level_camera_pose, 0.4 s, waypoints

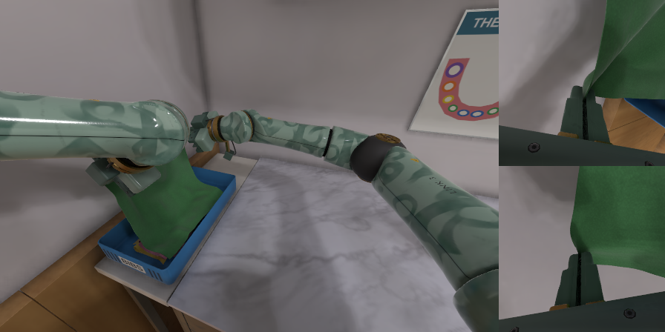R -203 206 502, -92 24 32, -21 39 -90, 2. L -282 208 289, -77 57 29, 54 82 -19, 2. Base. Head -25 32. Camera 423, 0 53 85, 100 0 0
R449552375408524532479539410002 L429552322423557529554582481002 B500500500 E500500

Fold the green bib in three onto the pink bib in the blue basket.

R452553375409527532481540410003 L432554321423558528554582480003
